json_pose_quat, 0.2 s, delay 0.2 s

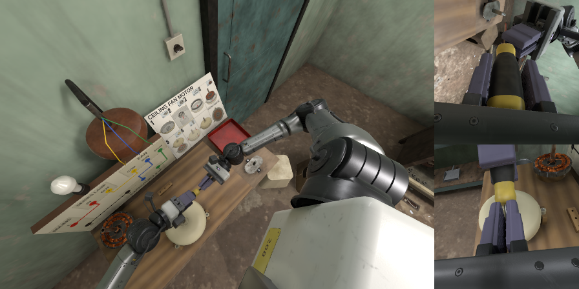R 306 -132 1043, 22 96 -18, 97 -23 0, 5. L 321 -62 1066, -20 -86 -47, -11 -45 88, 34. Base. Camera 193 -52 1674, 23 -37 -90, -85 -53 0
{"right": {"position": [0.306, -0.132, 1.043], "rotation": [0.399, -0.600, -0.477, -0.503], "gripper": 0.005}, "left": {"position": [0.321, -0.062, 1.066], "rotation": [0.513, 0.851, -0.099, -0.058], "gripper": 0.034}, "base": [0.000, 0.000, 0.000]}

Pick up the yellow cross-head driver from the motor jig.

{"right": {"gripper": 0.042}, "left": {"position": [0.321, -0.063, 1.066], "gripper": 0.000}}
